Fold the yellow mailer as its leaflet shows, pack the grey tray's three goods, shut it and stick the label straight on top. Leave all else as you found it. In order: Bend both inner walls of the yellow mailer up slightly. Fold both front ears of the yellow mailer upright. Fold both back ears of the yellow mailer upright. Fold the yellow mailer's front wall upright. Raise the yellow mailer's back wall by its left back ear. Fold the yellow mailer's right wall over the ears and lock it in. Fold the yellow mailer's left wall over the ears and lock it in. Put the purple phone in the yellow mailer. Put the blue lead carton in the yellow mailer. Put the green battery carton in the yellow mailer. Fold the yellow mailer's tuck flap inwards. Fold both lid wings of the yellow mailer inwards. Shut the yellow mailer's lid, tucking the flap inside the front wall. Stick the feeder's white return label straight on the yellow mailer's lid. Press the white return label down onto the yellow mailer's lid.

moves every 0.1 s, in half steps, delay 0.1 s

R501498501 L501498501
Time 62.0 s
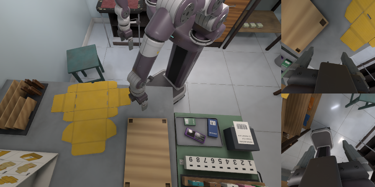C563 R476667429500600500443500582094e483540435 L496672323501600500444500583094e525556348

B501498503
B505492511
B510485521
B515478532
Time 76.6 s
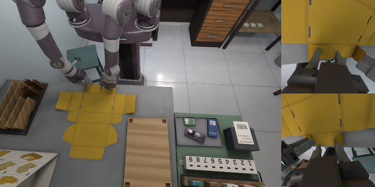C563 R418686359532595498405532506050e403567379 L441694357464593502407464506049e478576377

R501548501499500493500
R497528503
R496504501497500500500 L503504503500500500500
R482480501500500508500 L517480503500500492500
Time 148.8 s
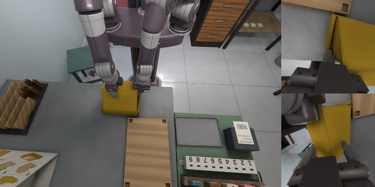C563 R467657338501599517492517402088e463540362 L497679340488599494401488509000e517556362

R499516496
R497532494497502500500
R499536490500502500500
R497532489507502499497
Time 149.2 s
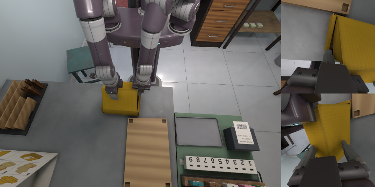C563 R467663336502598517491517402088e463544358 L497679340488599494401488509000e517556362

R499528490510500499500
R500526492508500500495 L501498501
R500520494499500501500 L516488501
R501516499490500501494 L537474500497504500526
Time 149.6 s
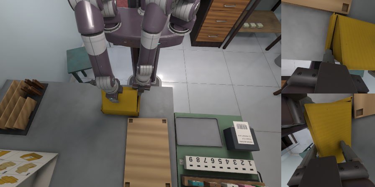C563 R466669334502597523491523403081e463551353 L498678340488599495401488509000e518555362

R501516501482500501500 L574460500483526489500
R501520504475500503496 L606454501467546479500
R501522504469502503500e506498506 L624462491465548479500e571464537
R501520507472502503500e506498500 L636474480467538485500e592486538
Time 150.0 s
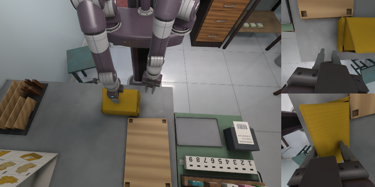C563 R466672334500600504490504401073e464549355 L519670339494597478407502536026e531546369

R501518507479500501500 L637488467472524492500
R503518508484500501500e504506499 L634498461475514497500e595510495
R501520510489500500500 L633502460473508504500
R504526516492500500521 L631502456469504509500
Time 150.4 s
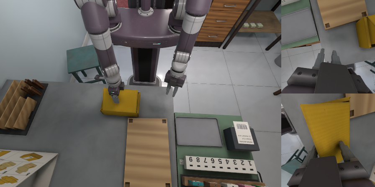C563 R466676335499600490491490401073e465551358 L548668331489591460412510547026e553548369

R506518523504500499500e503520514 L627500454466502509500
R506508525517500497500 L626496456462502507500
R504514521520500497500 L627498454458508503500
R500524514514500500500 L630498454453516496500
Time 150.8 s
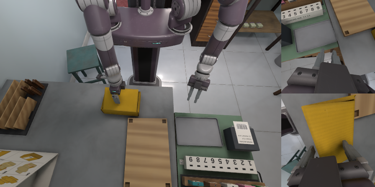C563 R467678339500600497490497401094e466552354 L575669320481576437414517547026e579557368

R497524508 L630494457452526486500
R497518506 L627494460453536476500
R499494504503500500500 L622496463456544465500
R499470504504500499460 L616498466462548456500
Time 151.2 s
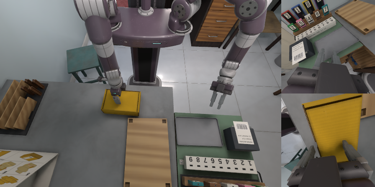C563 R467681340500600499490499400094e466554352 L602668311471555421433547558026e600571372

R497438494507500499460 L607500471469550449500
R496418484510500499460 L599502474477550443500
R491418463513500499460 L595504476484550439500
R489430441513500499460 L589504479486546441500
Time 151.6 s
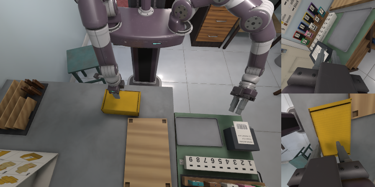C563 R467666335501600506491506401024e463543357 L625669305462554425483576563026e611584372

R487440425513500499476 L554498483467532465500
R488448426514500500500 L514490491450520496500
R493466453 L499490499462510504500
R494486483
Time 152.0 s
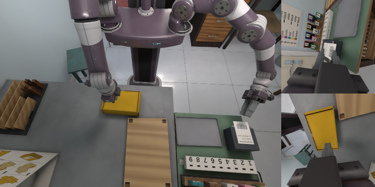C563 R466655321502599514491514401000e461543355 L632669302454539420504591542026e615598374

L499496504496500501500
hold
hold
hold
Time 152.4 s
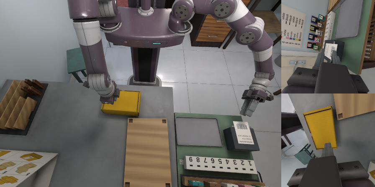C563 R465655321501599514490514401000e461543355 L632668302454537419503591541026e616599374

R499498501
L496496501
R496498504 L494496503
hold
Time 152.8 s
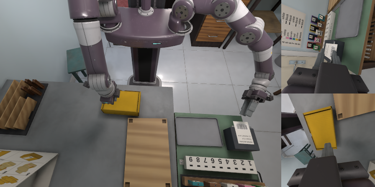C563 R465655321501599514491514401000e461543355 L632668302454537419503591541026e615598374

hold
R499498501
hold
L499506501
L500522500
L500536497499502501500
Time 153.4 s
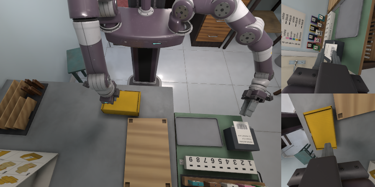C563 R465655321501599514490514401000e461543355 L632670302454537420503591541026e616601374

L500542497
L499536490501502501500
L497522475
L496512467
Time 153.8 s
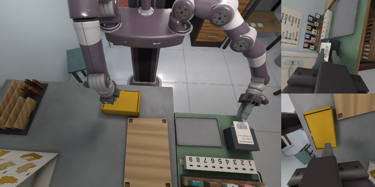C563 R465655321501599514490514401000e461543356 L632678299452537421503591541026e615613372

L496502470
L497494480499498499494
L500488492
L499488499500500500480
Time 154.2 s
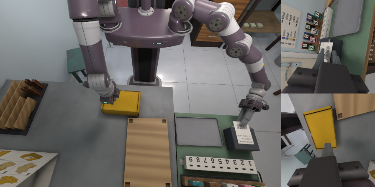C563 R465655321501599514490514401000e461543356 L632679294452537420503591541020e614615370

hold
L499496501
hold
L499494504
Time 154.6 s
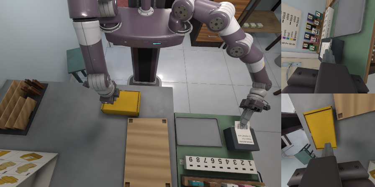C563 R465655321501599514490514401000e461543356 L632678293452537421503591541000e614614370

L499488513
L499476524
L500460534
L493438538
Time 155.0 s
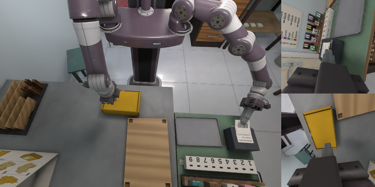C563 R465655321501599514490514401000e461543356 L632675296452537420503591541000e615607372

L472408540506500500500
L441402540508502500500
L403426536508502500500
L377460530508504500500
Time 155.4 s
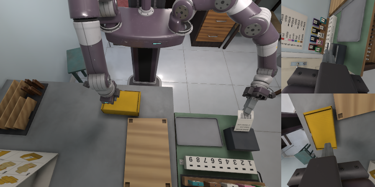C563 R465655321501599514490514401000e461543355 L623657304453540421503590544000e610579374

L367484526508504500500
L363496524510504501500
L363500524510504501500
L361500523508504500500
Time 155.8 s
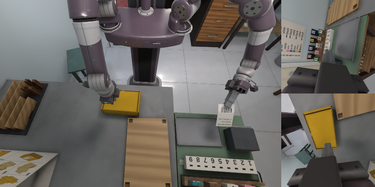C563 R465655321501599514490514401000e461543355 L595654310453546425504586550000e596565374

L361500523508502500500
L360502524508502500500
L363502524508504500500
L363502524510502501500e414482493
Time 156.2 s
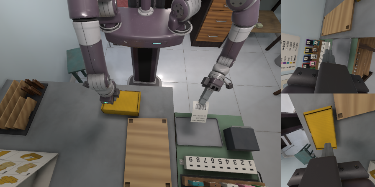C563 R465655321501599514490514401000e461543355 L565655314453551428505583556000e579558372

L363500524508502503500e408486499
L363500524507502501500e405486502
Re499502499 L363500524508502500500e404486489
L364502526508502500500e401486495
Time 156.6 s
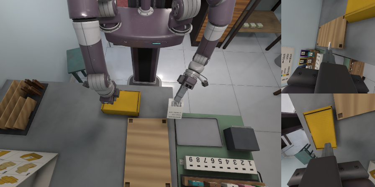C563 R465655321501599514490514401000e461543355 L536655318453556432505579561000e558555371

L363502524508502500500e398492509
L361500526508502500500e401494520
L361498526508502500500e407498523
L361498526508502503500
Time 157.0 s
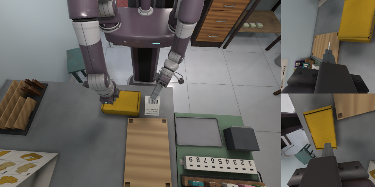C563 R465655321501599514491514401000e461543356 L507656323453561436506575566000e536553375

L363500524508502503500
L364500526510504501500
L363500527510504501500
L390498523508502500500
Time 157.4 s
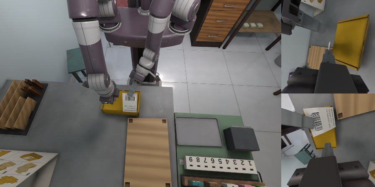C563 R465655321501599514491514401000e461543356 L477657328453565440506570571000e519554380

L443498514
hold
hold
hold
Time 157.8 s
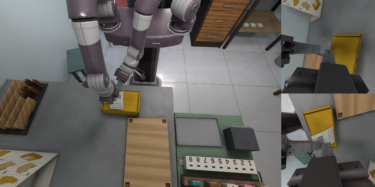C563 R464655321501599514491514401000e461543356 L466657330453567442507568573000e515555381

hold
L499498501
L500498500
L503498500
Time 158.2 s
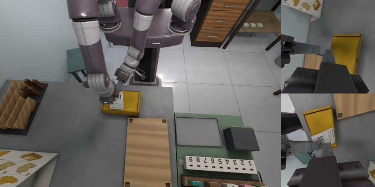C563 R464655321501599514491514401000e461543356 L466657330452566442507568573000e515555381

hold
hold
hold
L499516507
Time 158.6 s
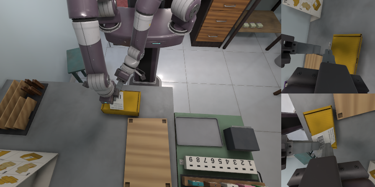C563 R465655321501599514491514401000e461543356 L466657330452566442507568573000e515555381

L497532514
L499540524
L502544533
L504546533
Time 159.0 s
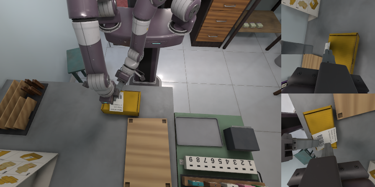C563 R464655321501599514491514401000e461543356 L466666334453566442507568573000e511561381

R503504506 L504544530
R504538521506500500500 L504538524
R506574537510500499500 L503532517
R507588541510500499500 L503522508
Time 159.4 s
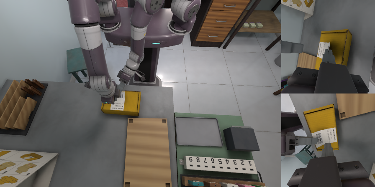C563 R465663325502598518491518402000e462548352 L466675339452566442507568573000e508569382

R506584537 L501512504
R504566524 L501504504
R501548510500500500500
R501532504
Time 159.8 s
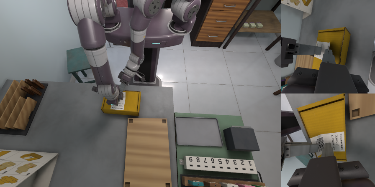C563 R466679330502598521491521403000e463559347 L467676340452567442507568573000e507570381

R501520501 L500498500500500500516
hold
hold
hold
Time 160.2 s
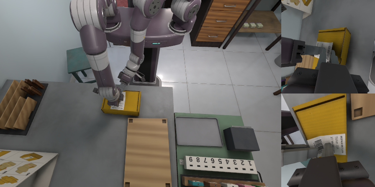C563 R466681330502598521491521403000e463561346 L466676339453567442507568573016e507570381

R503506500 L504496504
L520484514
R503504500 L541472521
R501494499494500500500 L568476514
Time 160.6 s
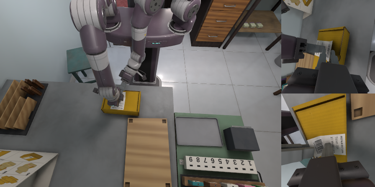C563 R466681330502598521491521403000e463561346 L471673342452567443507568573016e509567383

R501482490489500500500 L592488501
R498482465483500500500 L605496494
R496492448477500503500e496494504 L610500491497500500500e559500452
R497510463477500503500 L612500490e568502443
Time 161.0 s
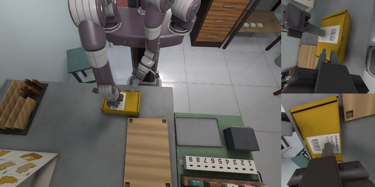C563 R465679323501600509490509401000e462558347 L492672341452566443507568573016e521564376

R500522489482500501500 L610498491500500500540
R501518501487500501500 L606486493500500500540
R500506506 L599476494499498499540
R500494508 L558482496499498499537
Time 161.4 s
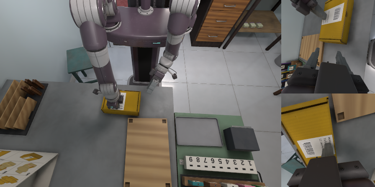C563 R465681321500600499490499400000e463559348 L515669339452566443507568573067e542562367

R501482516 L520494497
R504476538
R506484568
R507498581
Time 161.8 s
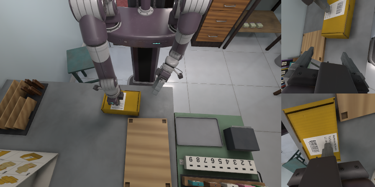C563 R466678329500600499490499400000e464554351 L517668339452566442507568573094e544561367

R507510578
R504522549e504502507 Le497500486
R501528518 L500498500
R500520503
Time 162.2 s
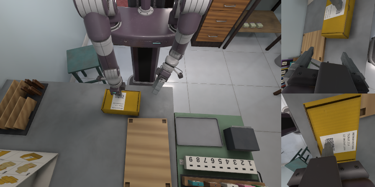C563 R467682340500600500490500400000e465555352 L517668339452566442507568573094e544561365

R499506501
R500488500
R500464497501500499540
R497430483500500500540
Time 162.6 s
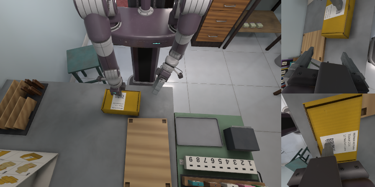C563 R467678339500600500490500400000e465552354 L517668339452566442507568573094e544561365

R496408470500500500540
R496402465501500501540
R496406462501500501540
R496414465500500500525
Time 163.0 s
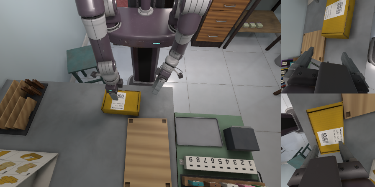C563 R466658332500600500490500400080e463538363 L517668339452566442507568573094e544561365

R497430475
R499458487
hold
hold
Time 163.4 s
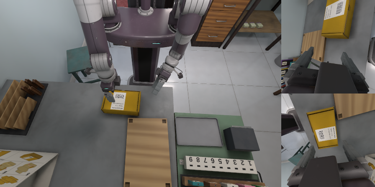C563 R466649328500600500490500400094e462533367 L517668339452566442507568573094e544561365

R499498501
hold
hold
hold
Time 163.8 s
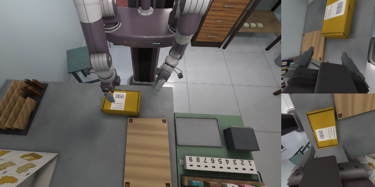C563 R466649328500600500490500400094e462533367 L517668339452566442507568573094e544561365

hold
hold
hold
hold
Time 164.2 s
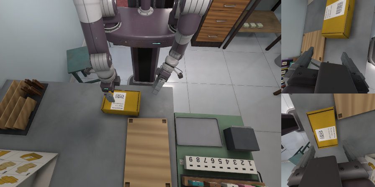C563 R466649328500600500490500400094e462533367 L517668339452566442507568573094e544561365

hold
hold
hold
hold
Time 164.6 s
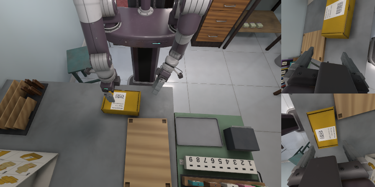C563 R466649328500600500490500400094e462533367 L517668339452566442507568573094e544561365

done
